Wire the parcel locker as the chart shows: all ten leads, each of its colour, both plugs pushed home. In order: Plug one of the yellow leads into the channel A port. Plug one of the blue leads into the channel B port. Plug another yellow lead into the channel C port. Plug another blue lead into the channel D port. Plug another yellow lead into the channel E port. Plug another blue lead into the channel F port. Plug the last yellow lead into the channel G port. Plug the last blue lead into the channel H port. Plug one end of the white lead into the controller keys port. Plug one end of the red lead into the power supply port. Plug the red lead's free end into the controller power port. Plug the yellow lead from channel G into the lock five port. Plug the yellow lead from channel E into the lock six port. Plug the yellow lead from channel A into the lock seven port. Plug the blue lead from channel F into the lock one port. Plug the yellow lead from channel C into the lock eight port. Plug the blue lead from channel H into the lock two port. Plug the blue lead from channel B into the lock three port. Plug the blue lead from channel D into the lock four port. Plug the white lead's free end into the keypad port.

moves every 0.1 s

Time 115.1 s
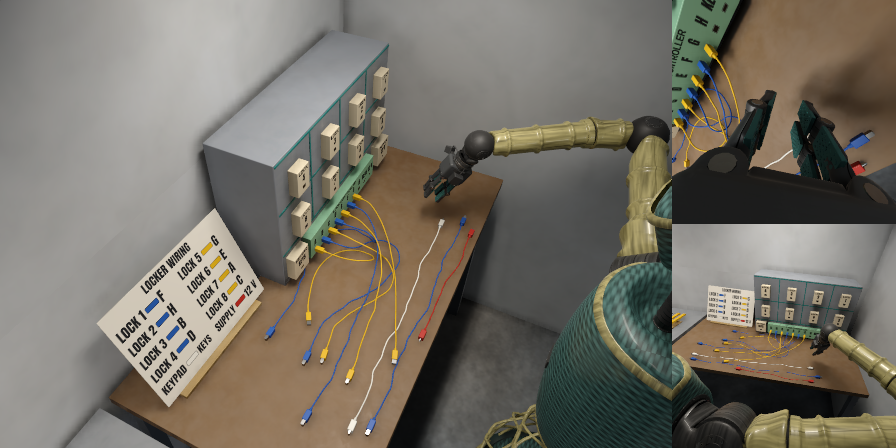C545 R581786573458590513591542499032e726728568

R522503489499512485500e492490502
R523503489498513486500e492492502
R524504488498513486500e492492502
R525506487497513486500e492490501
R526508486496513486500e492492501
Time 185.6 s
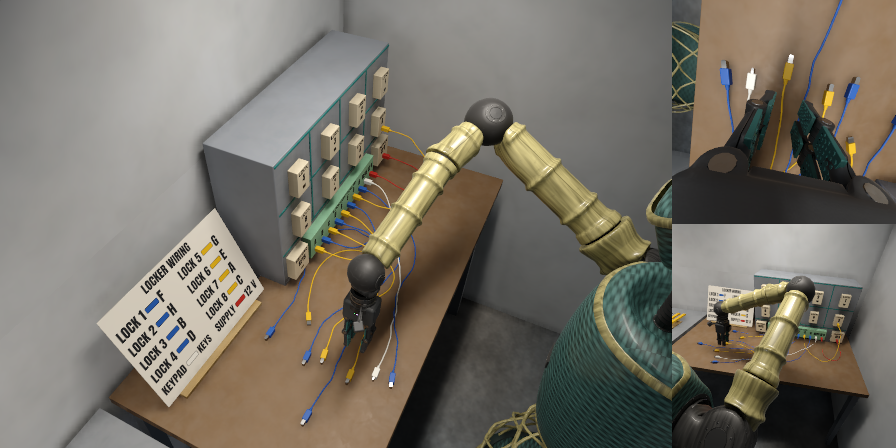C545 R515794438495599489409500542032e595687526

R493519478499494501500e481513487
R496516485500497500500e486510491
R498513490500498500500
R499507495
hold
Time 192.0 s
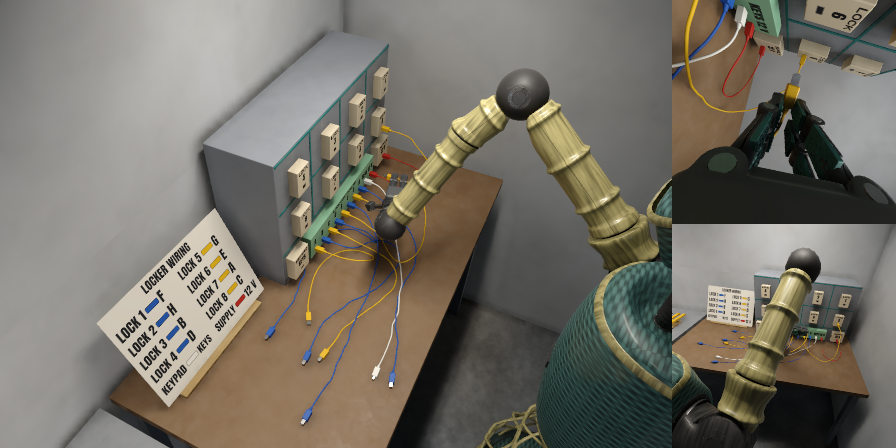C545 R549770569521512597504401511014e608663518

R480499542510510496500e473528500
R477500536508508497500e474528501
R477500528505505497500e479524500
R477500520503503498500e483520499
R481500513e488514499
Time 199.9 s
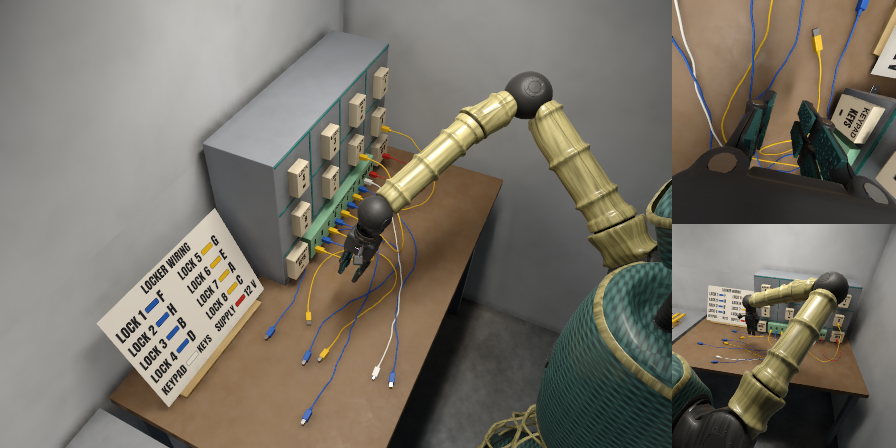C545 R511782487479598505414479547032e620678541

R472506489497482494500
R469506493497482494500
R467507496498483494500e470528495
R466509497499483494500
R466512497499483494500
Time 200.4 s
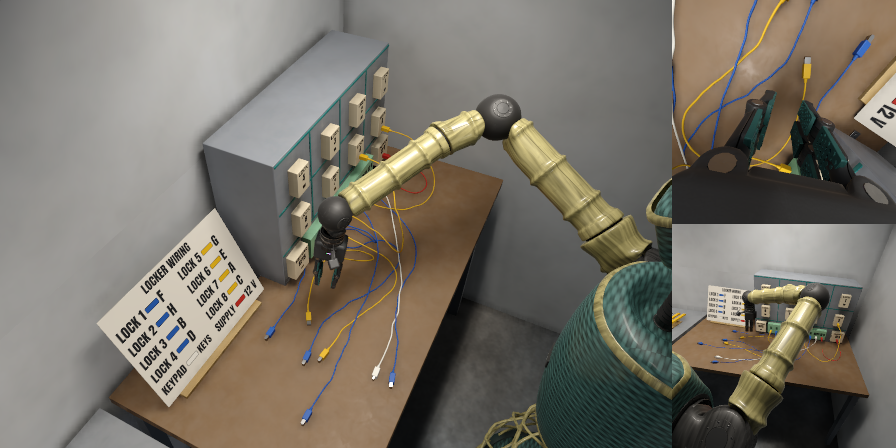C545 R493786485492600496402492516032e604691537

R468515495500484495500
R472519493500485496500
R481522492500488497500e476523487
R489523491501491498500e483520491
R495519492501494500500
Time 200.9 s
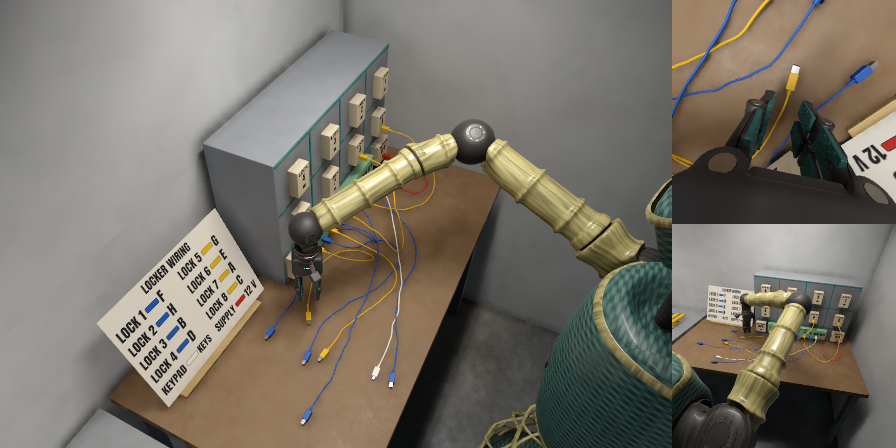C545 R482797480500600495400500493032e589704529

R497514493
R498507497500499500500
hold
hold
hold
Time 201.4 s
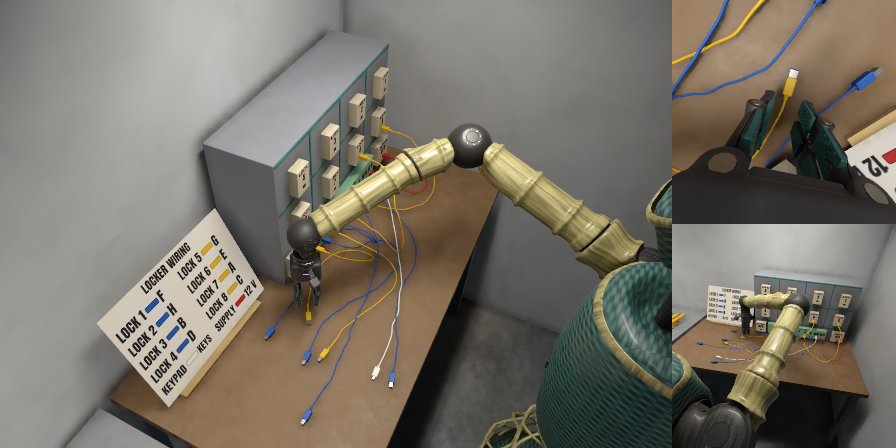C545 R481800479500600495400500491032e587707528

hold
hold
R501510498
R501520497
R500521497501500500500
R500517497
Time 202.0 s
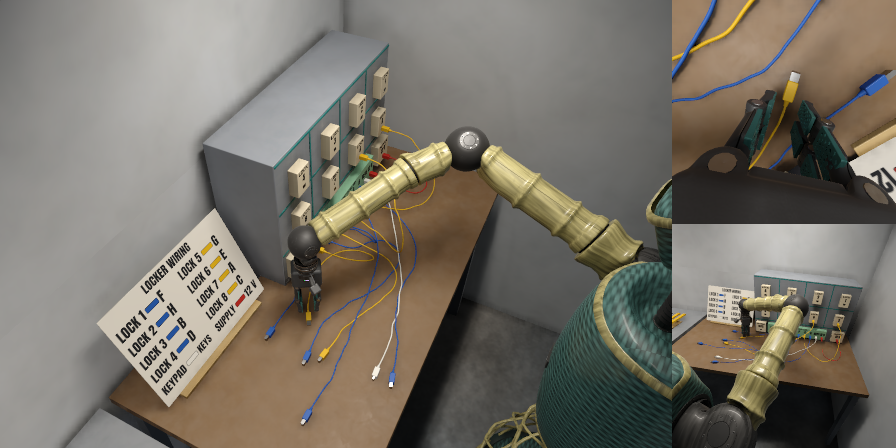C545 R482807478500600495400500491032e585709527

R501512497e498508501
R500509499
R500507500
R500504500
R500501499
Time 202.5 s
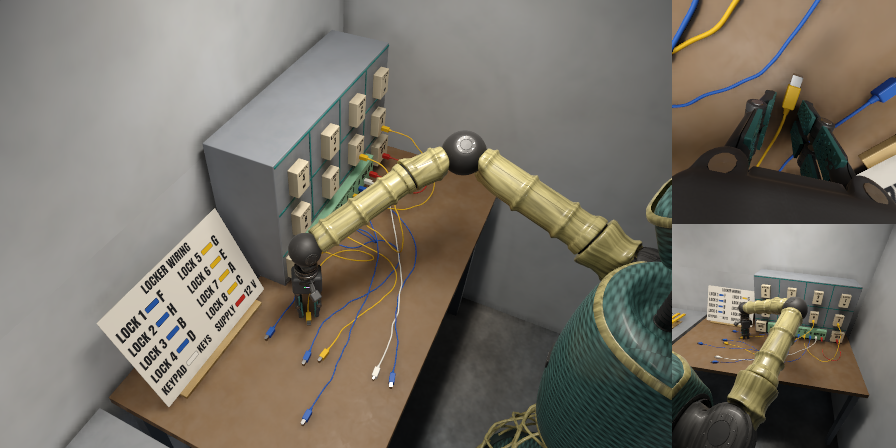C545 R482811478500600496400500491032e584712527

R500500500500500500468
hold
hold
hold
hold
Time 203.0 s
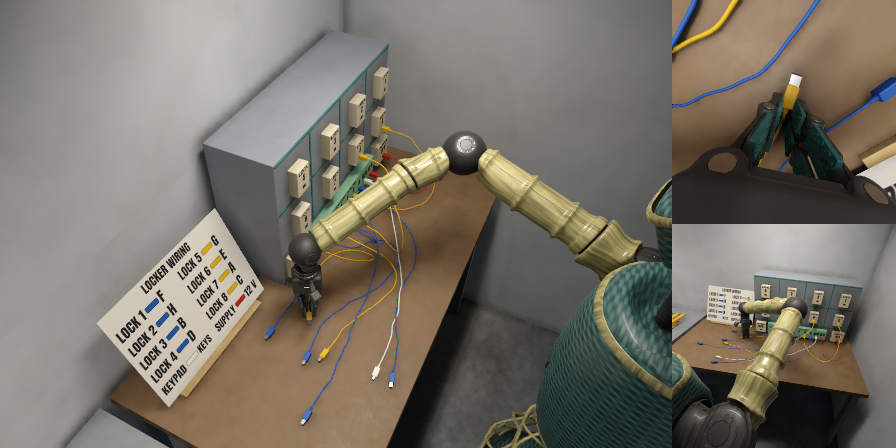C545 R482812478500600496400500491014e584712527

hold
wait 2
R505485497500501500500
R512470494500502500500
R522460494500505500500e520472510
R531460496499509500500e526471514
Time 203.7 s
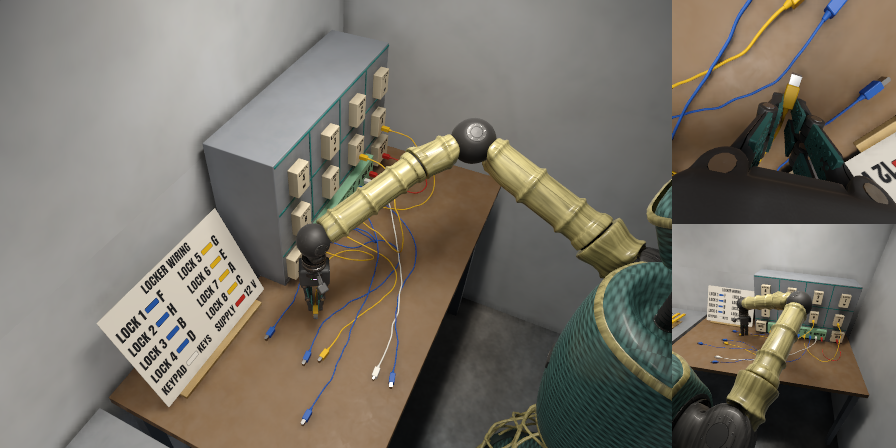C545 R489798476499600496400499497014e589704529

R539467500499513499500e532470517
R545474502499515499500e535472519
R545480506499517499500
R542483511499518499500
R536485517499518499500
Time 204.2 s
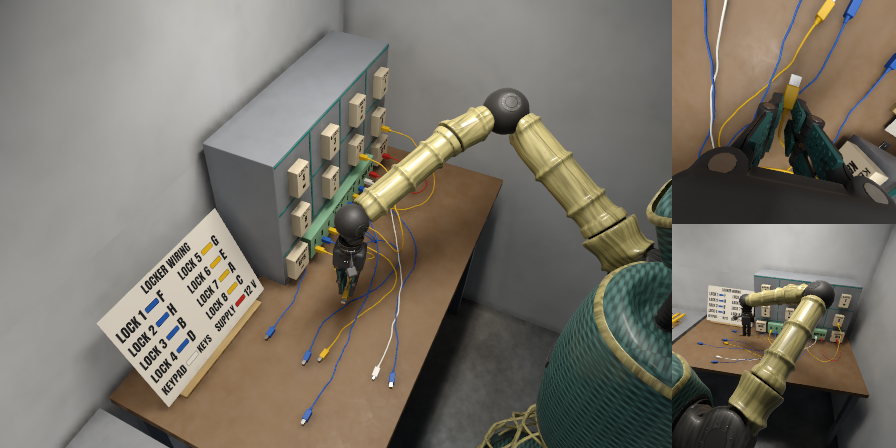C545 R511786479497600495404499527014e608688539

R531486521499519499500e535487517
R526487523498519499500
R523488524499519499500
R520488524499519500500
R517488524500519500500e527491509
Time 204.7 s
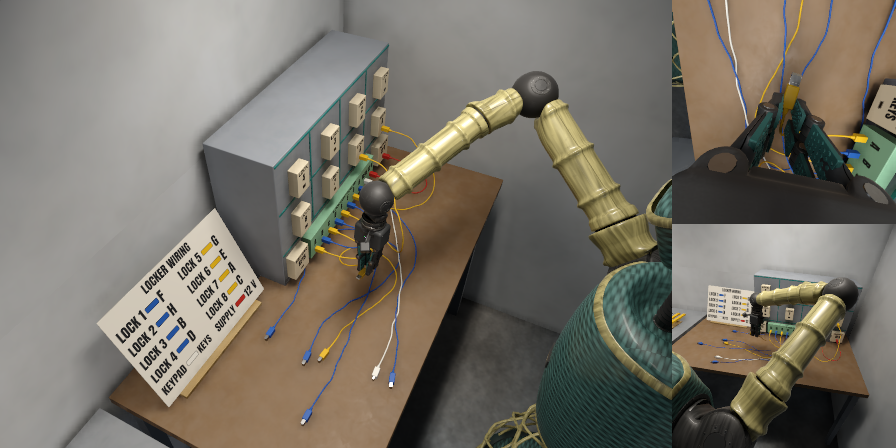C545 R524779492495600494420499560014e627681547

R515490524500519500500e525493508
R513491525500519500500e524493507
R513490524500519500500
R512490523500519500500
R511491523500518500500
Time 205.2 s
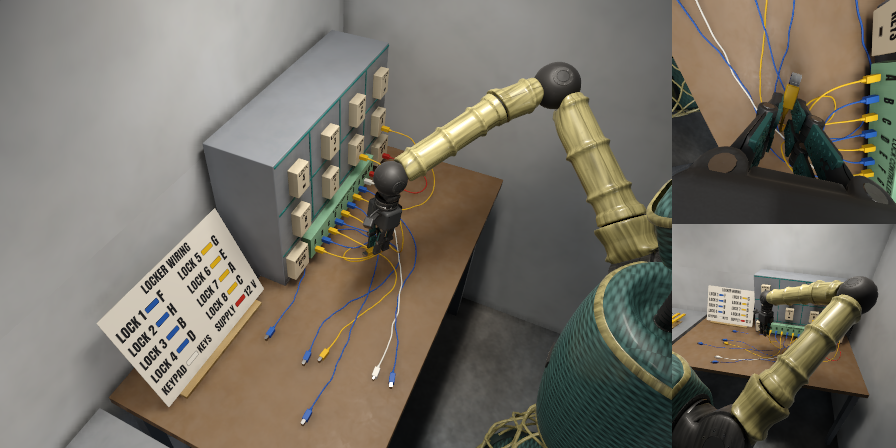C545 R532774506492600496447499585014e640676551

R510491523500518500500
R509491524500519500500e518496503
R508492524500519500500
R506492525500519500500
R505492525500519500500
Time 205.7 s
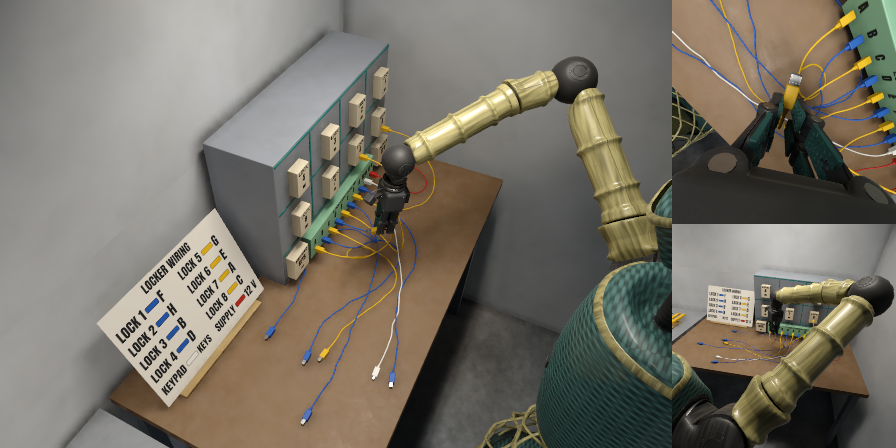C545 R536769520491600498480500598014e650673552

R502492525500519500500e511496501
R500493527501519500500e507497500
R496494528501518500500
R491495527501518500500
R484497527501519501500
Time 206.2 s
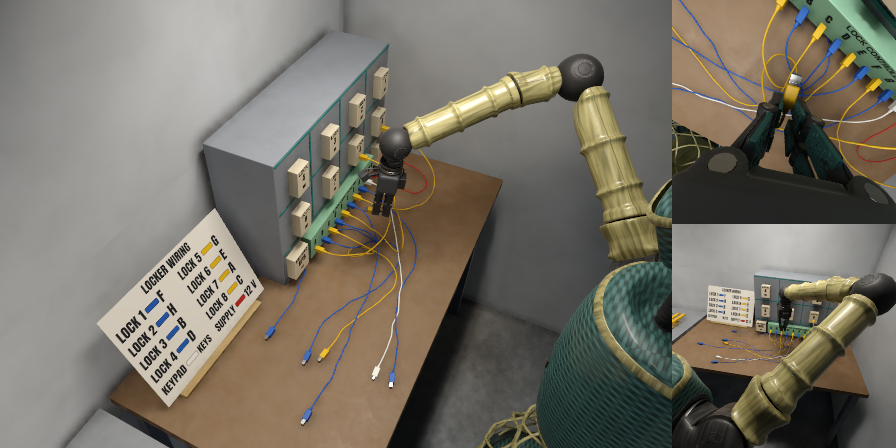C545 R533766535490599502516500599014e653671551

R480499526501519501500e484499495
R477500524500517500500e480501495
R476500523500515501500e478502494
R476500520501512501500e479503494
R478499516501508501500e480504495
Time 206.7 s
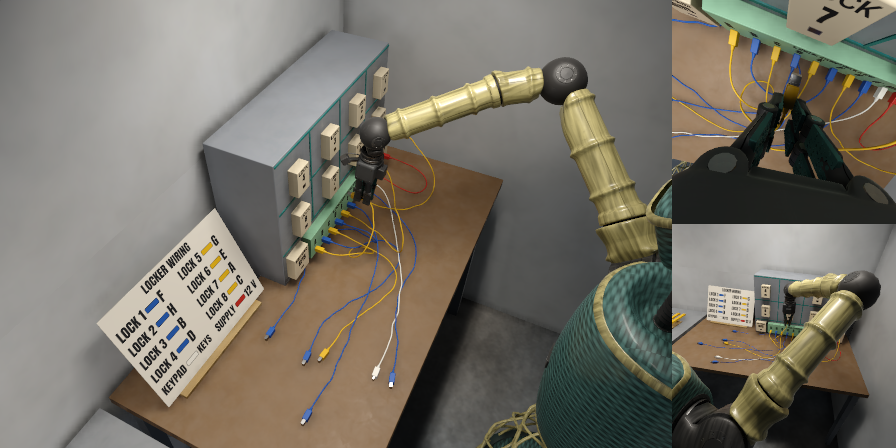C545 R521766548491599505543500590014e642672548

R481499511501504500500e483504496
R485500508
R492500504
R498500500
hold
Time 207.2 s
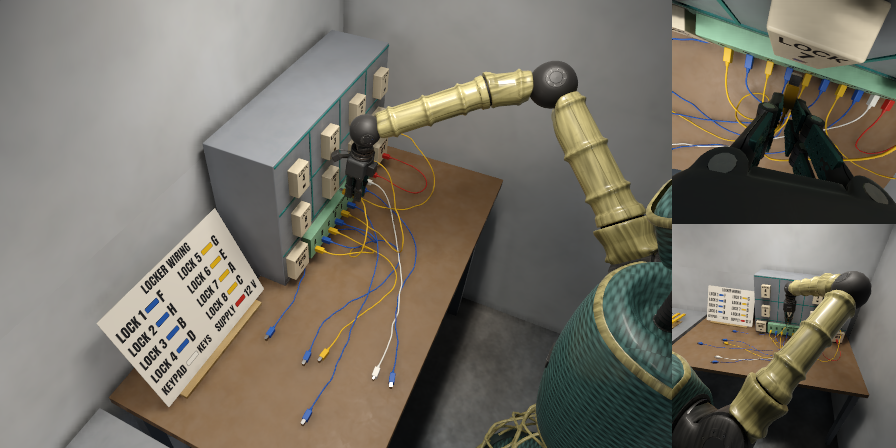C545 R516766551491599506545499589014e636674547

hold
hold
hold
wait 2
R495500501500500501500
R490500503
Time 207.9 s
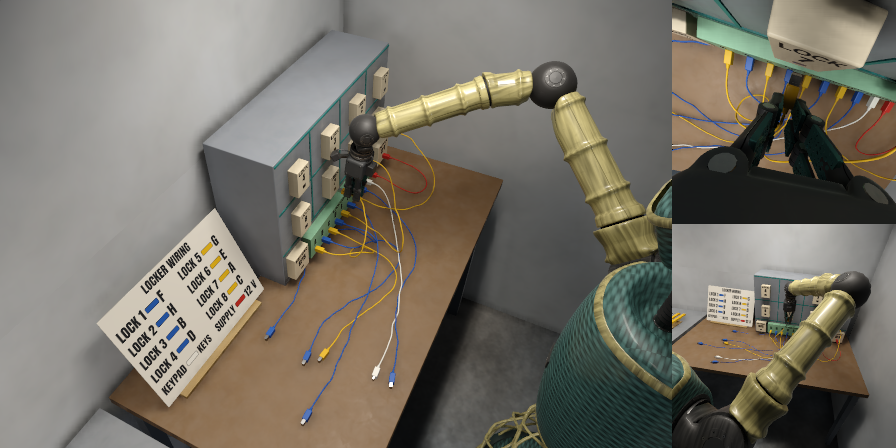C545 R514766551490599505545500589014e636674547

R489500504
R492500504
R496499502
hold
hold
hold
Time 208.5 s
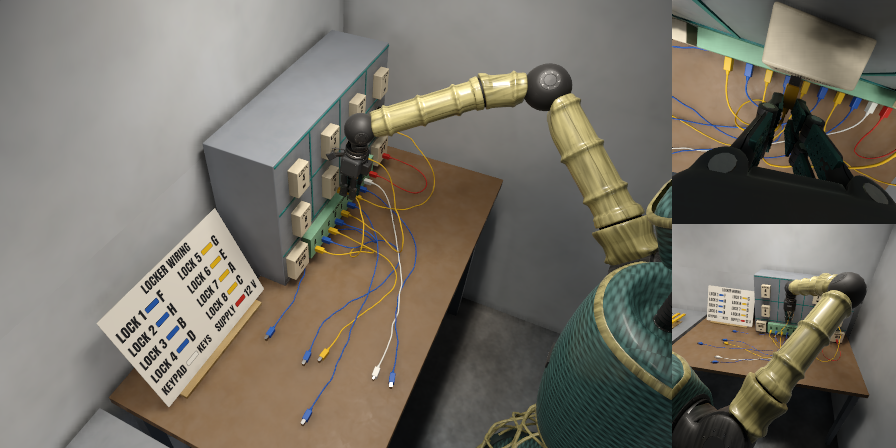C545 R512766552490599505545500589014e633675546

R496499502
R493499503
R491498504
R490499505
R491499505
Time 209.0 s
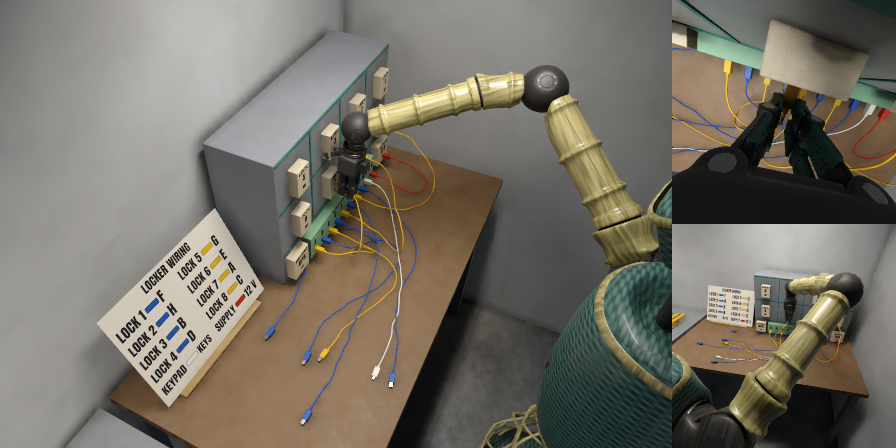C545 R510766553491600505545500589014e630676546

hold
hold
R498499501
R500499500
R501499500
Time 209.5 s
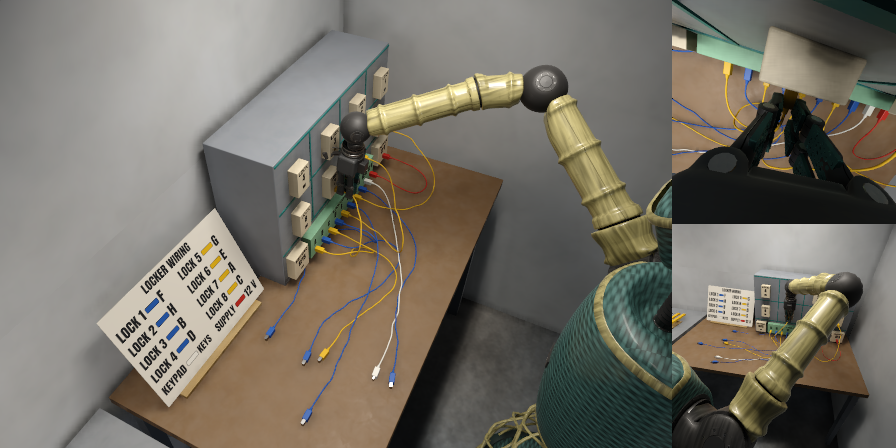C545 R509766553491599505545500589014e631675545

hold
hold
R500499499500500501518
hold
hold
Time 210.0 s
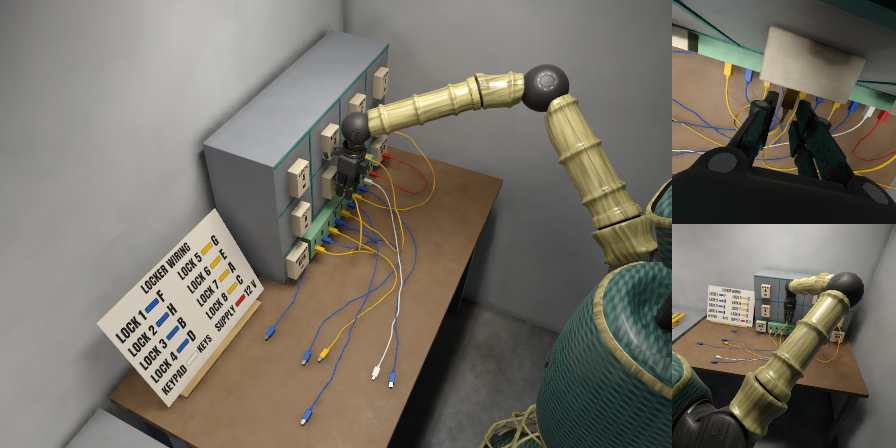C545 R510766553490599505545500589033e631675546

hold
hold
hold
R502489498e504498501
R507478496e510492500
R518472491e520485499
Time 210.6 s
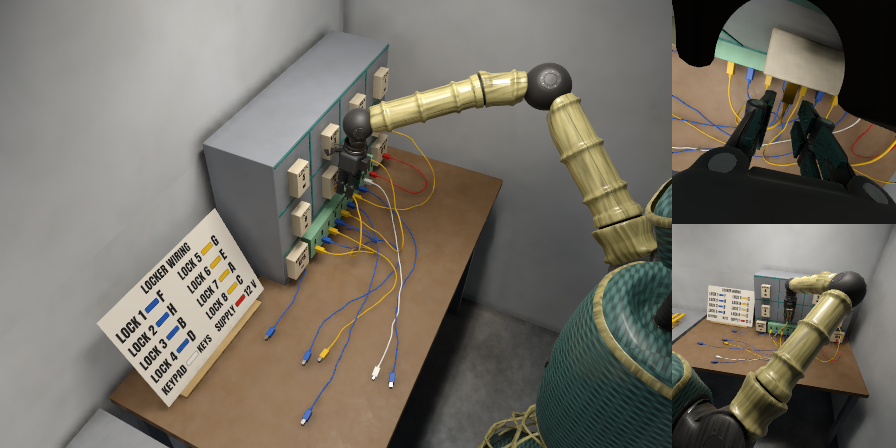C545 R511762553490599505545500589032e634674546

R529473484e530482500
R540480479501499499500e538482501
R544490474501499498500e538483500
R536499464501498498500e526484496
R523504454502498497500e509483490
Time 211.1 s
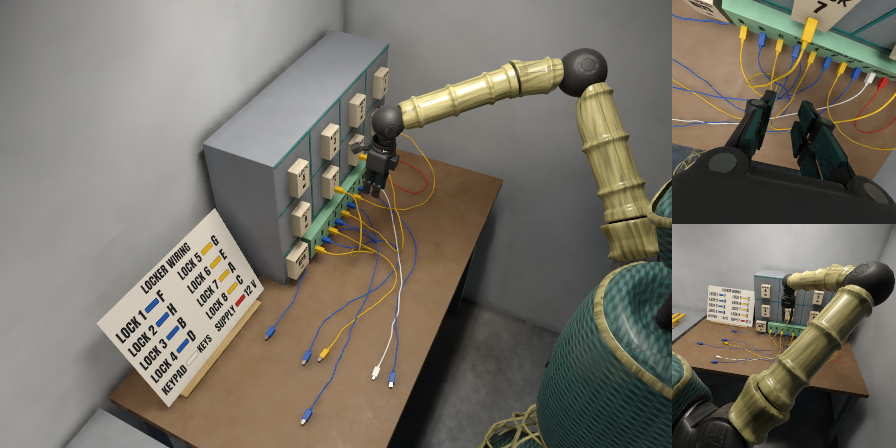C545 R530753540490599507544498590032e652664545

R511509448503497496500e492484484
R503511446503496496500e481485480
R498511446503495496500e474486478
R495511446503494496500e470489477
R491513447503492496500e467493478
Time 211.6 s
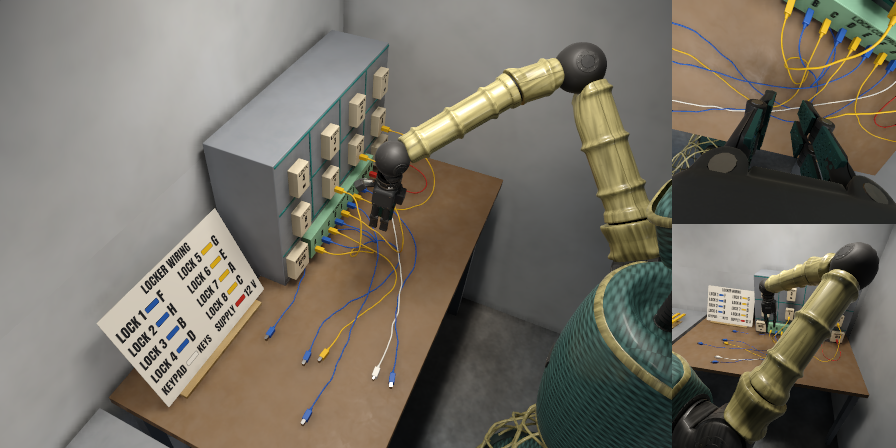C545 R532758511496599513536489593032e642655534

R489513448502490497500e466496478
R487512449500488497500e467499480
R485513450500486497500e466503482
R482513452499485498500e466507485
R481513454497484499500e468510488
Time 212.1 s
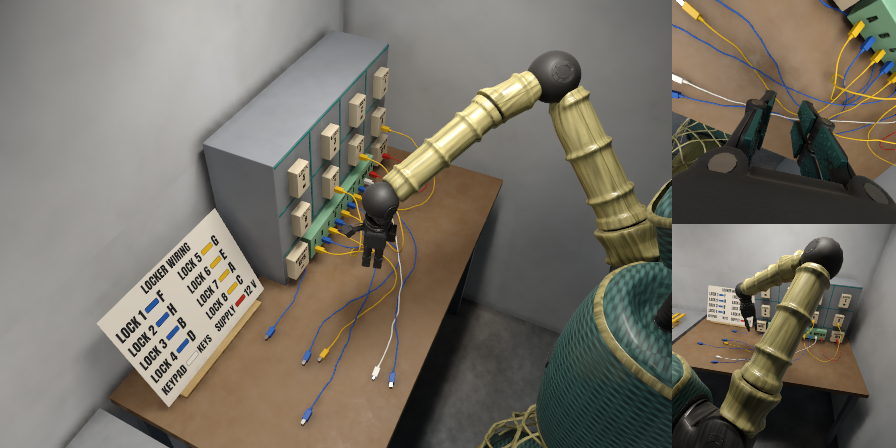C545 R525766483498599515512486598032e623656523

R480513457497483499500e470513490
R480512459497483499500e471515491
R479512460496482500500e472517493
R479512462495482501500e474517494
R479512463495482501500e475519494
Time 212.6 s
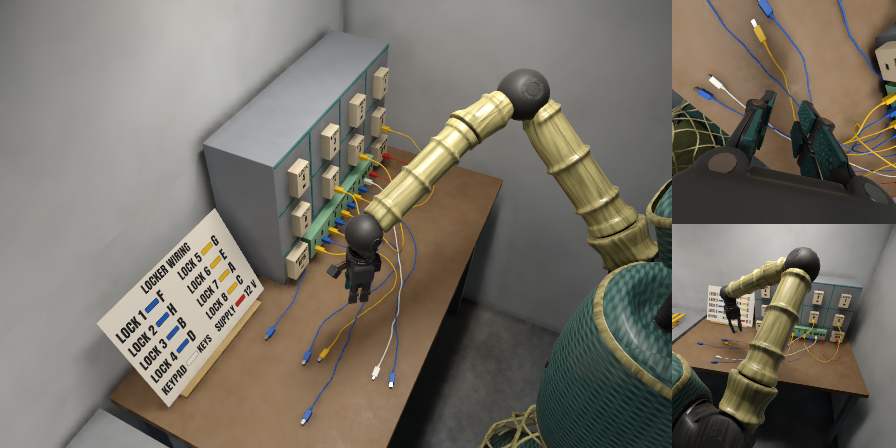C545 R513773460496600507479492597032e606664517

R480512464496482501500e475520494
R480512465496482502500e476520494
R479511465496482502500e476521493
R480512465496482502500e476522492
R480513465496482502500e476522491
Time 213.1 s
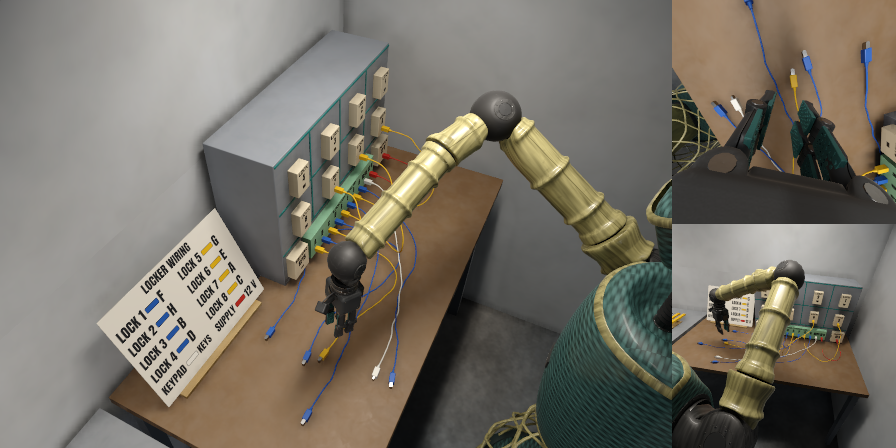C545 R502779440493600498447498585032e592675512

R480513464496482502500e475523488
R480514464497482502500e475524486
R481515462498482502500e475525484
R482516461498483502500e475524480
R484518463499484501500e476523478
